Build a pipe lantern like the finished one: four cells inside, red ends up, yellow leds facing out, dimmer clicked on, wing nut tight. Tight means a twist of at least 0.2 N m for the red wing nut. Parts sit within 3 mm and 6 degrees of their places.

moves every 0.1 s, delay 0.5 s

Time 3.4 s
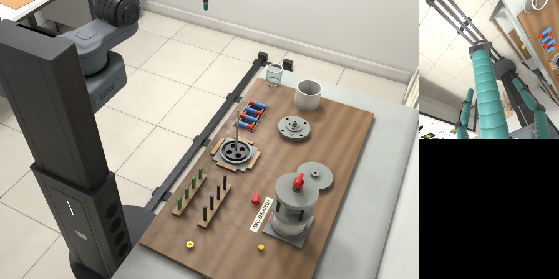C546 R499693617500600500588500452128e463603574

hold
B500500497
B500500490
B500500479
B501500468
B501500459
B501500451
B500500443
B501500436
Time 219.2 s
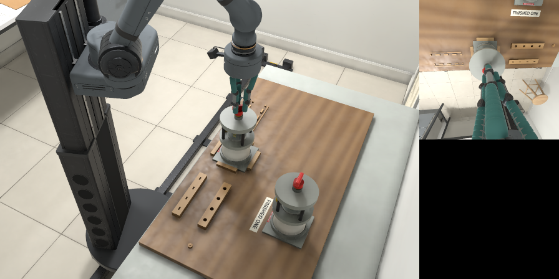C546 R523709486500600500514500401016e479596482

R499500502500556499500
R500500502500556499500
R500500502500557500500
R501500502500557499500
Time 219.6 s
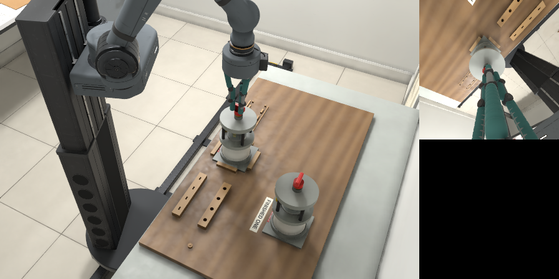C546 R522709486501600500434501425016e478596482

R501500502500557499500
R502500502500557499500e500503501
R502500502500555499500
R502500501500546499500
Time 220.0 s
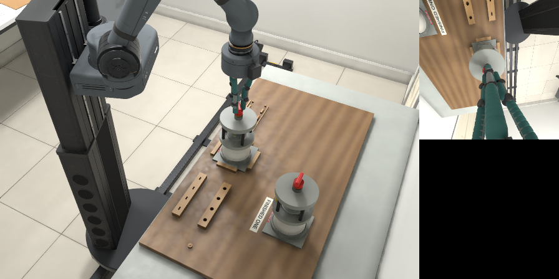C546 R522709487501600500400501502016e478595483

R502500501500534499500
R501500500500518499500
R500500500500506499500
hold
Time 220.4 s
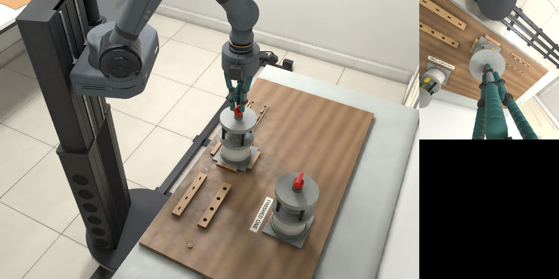C546 R522709487501600499437501578016e478596483

hold
R500500500500500499529
hold
hold
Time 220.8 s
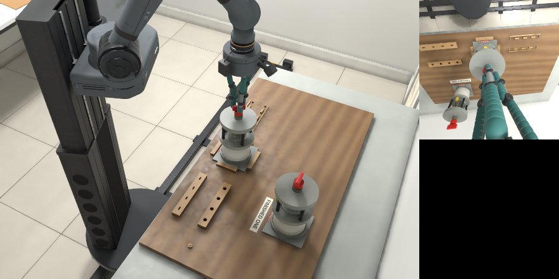C546 R523709488501600499484501599016e479596484

hold
hold
hold
R500500500500497500500
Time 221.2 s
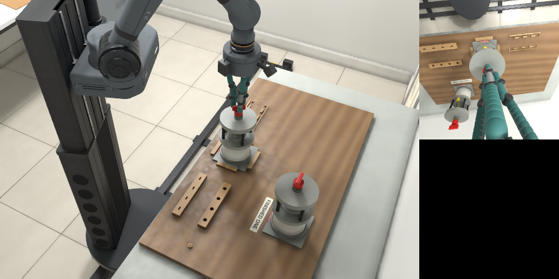C546 R523709488501600499485501599017e479596484

R500500500500486500500
R500500499500474500500
R500500498500460501500
R500500498500449501500
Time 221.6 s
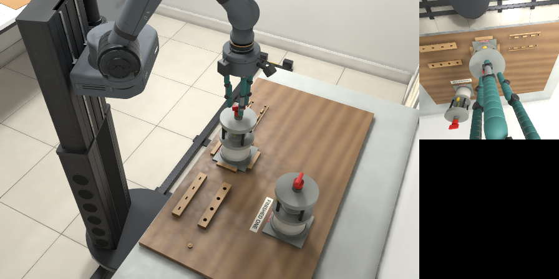C546 R523709488502600499485501599045e478596484

R501501498500444500500
R500500498500443500500
R499500499499443500500
R500500500499444500500
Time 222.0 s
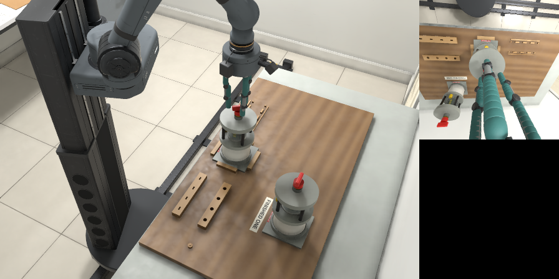C546 R523709488502600499465501594046e478596483

R501500501500444500500
R501500500500443500500e498503498
R500500500500443500500
R499500500500444501500
